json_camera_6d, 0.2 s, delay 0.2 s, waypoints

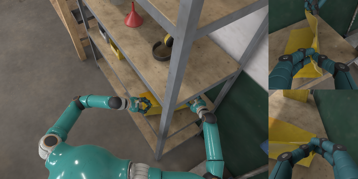R 344 43 1234, -17 -47 87, 83 -55 -13, 0, tips 0 -5 143, 12 2 144, -12 8 146. L 87 99 1212, 80 12 58, 10 94 -33, 0, tips 0 5 143, 12 -5 144, -12 -10 147. Camera 1737, -4 -54 -84
{"right": {"position": [0.344, 0.043, 1.234], "rotation": [-0.534, -0.694, -0.483, 0.828, -0.546, -0.131], "gripper": 0.000, "thumb": [0.000, -0.005, 0.143], "index": [0.012, 0.002, 0.144], "middle": [-0.012, 0.008, 0.146]}, "left": {"position": [0.087, 0.099, 1.212], "rotation": [0.587, -0.323, -0.742, 0.103, 0.939, -0.327], "gripper": 0.000, "thumb": [0.000, 0.005, 0.143], "index": [0.012, -0.005, 0.144], "middle": [-0.012, -0.010, 0.147]}}

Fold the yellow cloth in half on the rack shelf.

{"right": {"position": [0.339, 0.032, 1.258], "rotation": [-0.538, -0.711, -0.454, 0.826, -0.551, -0.116], "gripper": 0.000, "thumb": [0.000, 0.006, 0.137], "index": [0.012, -0.005, 0.140], "middle": [-0.012, -0.005, 0.140]}, "left": {"position": [0.081, 0.087, 1.237], "rotation": [0.596, -0.366, -0.715, 0.133, 0.923, -0.362], "gripper": 0.000, "thumb": [0.000, 0.002, 0.142], "index": [0.012, -0.004, 0.145], "middle": [-0.012, -0.005, 0.144]}}
